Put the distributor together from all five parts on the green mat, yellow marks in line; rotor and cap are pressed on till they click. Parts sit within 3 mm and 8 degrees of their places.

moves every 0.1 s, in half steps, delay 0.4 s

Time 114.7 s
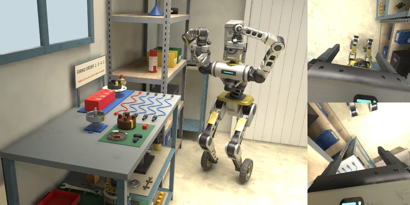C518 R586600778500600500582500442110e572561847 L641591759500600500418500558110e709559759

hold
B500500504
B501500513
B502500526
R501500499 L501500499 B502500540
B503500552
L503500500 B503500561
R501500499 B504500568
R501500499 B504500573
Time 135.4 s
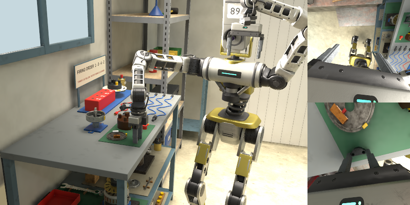C518 R487652569500600500533500594043e489571636 L594551561500600500414500552110e662519565

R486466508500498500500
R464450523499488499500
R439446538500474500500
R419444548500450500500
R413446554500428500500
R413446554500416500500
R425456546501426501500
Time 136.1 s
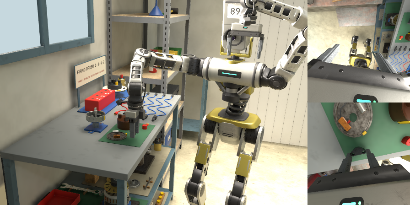C518 R482645573500600500527500596044e488569640 L594551561500600500414500552110e662519565

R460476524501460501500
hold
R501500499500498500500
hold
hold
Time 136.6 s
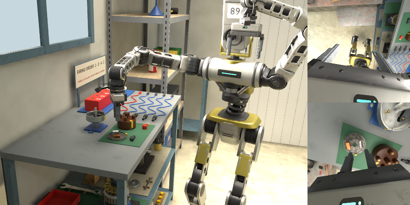C518 R461631585500600500468500595035e485568652 L594551561500600500414500552110e662519565

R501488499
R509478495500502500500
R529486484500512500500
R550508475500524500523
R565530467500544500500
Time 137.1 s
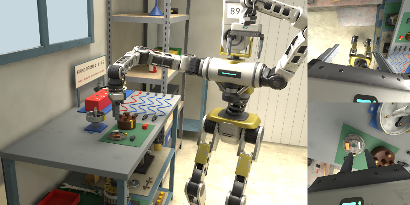C518 R461631585500600500466500594035e485568653 L594551561500600500414500552110e662519565

R571542461500560500500
R566546463500560500500
R555544471500550500500
R537536481500534500500
R523528489500518500500
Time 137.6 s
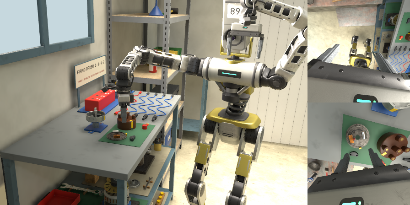C518 R472632579500600500489500599058e486567650 L594551561500600500414500552110e662519565

R511518495
R504510499499502499500
hold
R500500500500500500500
hold
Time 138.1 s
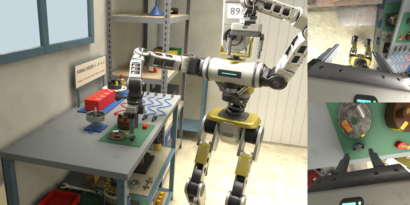C518 R483642574500600500522500597058e487568643 L594551561500600500414500552110e662519565

hold
hold
R500522500
R500544500e500512492
R501548501e500514492
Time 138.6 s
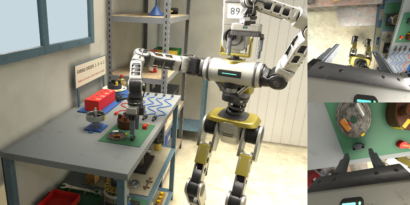C518 R483643573500600500523500597058e487569643 L594551561500600500414500552110e662519565

R500536500e500514492
R500520500e500508497
hold
hold
R500500500500500500477
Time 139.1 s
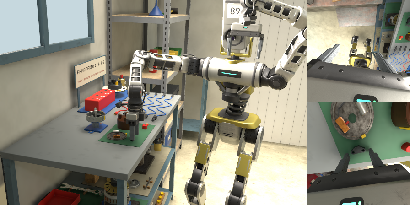C518 R483650573500600500523500597058e487571642 L594551561500600500414500552110e662519565

hold
hold
hold
hold
hold
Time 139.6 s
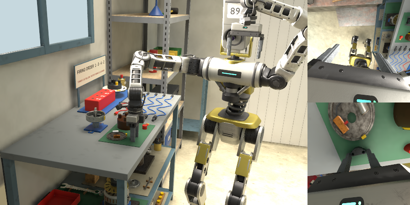C518 R483652573500600500523500597043e487572641 L594551561500600500414500552110e662519565

R494476503
R484450509500496500500
R455432525500478500500
R428430543500454500500
R411432551500432500500
R408438554500418500500
R406444555501410501500
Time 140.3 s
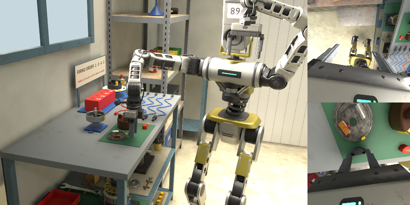C518 R481645575500600500520500598043e487570643 L594551561500600500414500552110e662519565

R405446556501408501500
R402450556501408501500
R403458555501410501500
R416480548501422501500
R432504539500438500500
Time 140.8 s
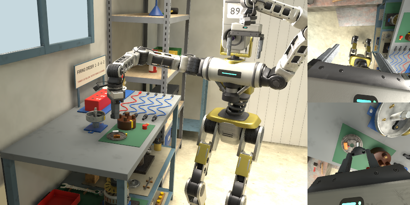C518 R457629589500600500454500589043e485568655 L594551561500600500414500552110e662519565

R451526527500454500500
R468540516501466501500
R484542507500480503500
R494538503499490501500
R499524501e499500499
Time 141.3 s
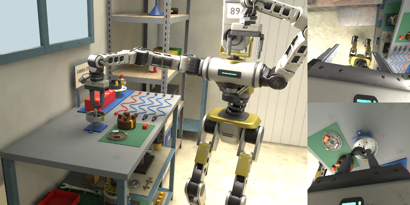C518 R435623601501600500408501539043e485569654 L594551561500600500414500552110e662519565

R500514500e500496497
Re499502499
hold
hold
hold
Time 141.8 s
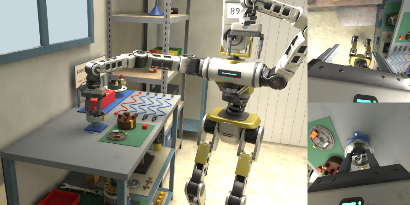C518 R432632603500600500404500527043e484573653 L594551561500600500414500552110e662519565

hold
R500514500
R500528500
R500532500
R500526500
R500514500
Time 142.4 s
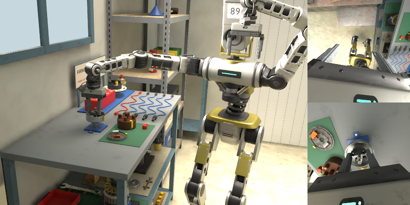C518 R432633603500600500404500527043e484573653 L594551561500600500414500552110e662519565

hold
R500500500
hold
R500500500500500500510
R500500500500500500506
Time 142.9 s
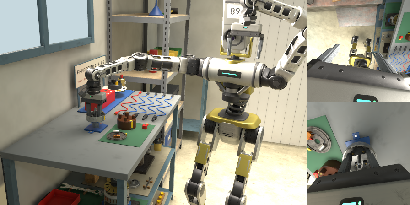C518 R432639603500600499404500527043e484576653 L594551561500600500414500552110e662519565

R500496500
R500476500
R501450499500502500533
R509426495500512500500
R517408486500526500500
R536394469496544501500
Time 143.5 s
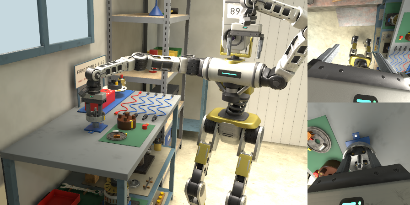C518 R432638603500600500404500527049e484576653 L594551561500600500414500552110e662519565

R511488503500500503500
hold
hold
R517490498500498494491
hold
